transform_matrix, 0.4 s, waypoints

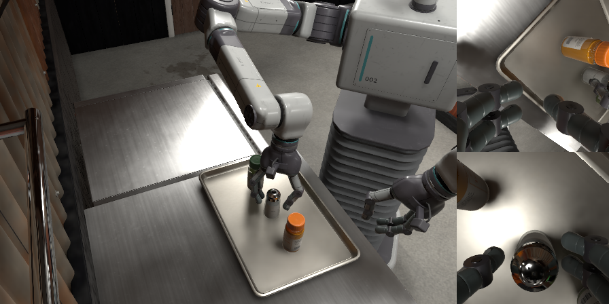R 597 -217 972, 26 0 -97, -1 -100 -1, 49, tips 0 -34 146, 12 32 147, -12 33 147. L 636 7 1058, 0 -45 -89, 0 -89 45, 18, tips 0 18 145, 12 -17 146, -12 -17 146. Camera 1189 -88 1700, -67 -28 -69, -39 92 0
right matrix: 0.966 -0.007 0.258 0.597 -0.009 -1.000 0.004 -0.217 0.258 -0.006 -0.966 0.972; gripper: 0.049; thumb: 0.000 -0.034 0.146; index: 0.012 0.032 0.147; middle: -0.012 0.033 0.147
left matrix: 1.000 0.000 -0.001 0.636 -0.001 -0.892 -0.451 0.007 -0.001 0.451 -0.892 1.058; gripper: 0.018; thumb: 0.000 0.018 0.145; index: 0.012 -0.017 0.146; middle: -0.012 -0.017 0.146

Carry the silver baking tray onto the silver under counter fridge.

right matrix: 0.966 -0.008 0.258 0.596 -0.009 -1.000 0.004 -0.217 0.258 -0.006 -0.966 0.978; gripper: 0.050; index: 0.012 0.033 0.147; middle: -0.012 0.034 0.147
left matrix: 1.000 0.000 -0.002 0.636 -0.001 -0.894 -0.449 0.007 -0.002 0.449 -0.894 1.057; gripper: 0.017; thumb: 0.000 0.018 0.146
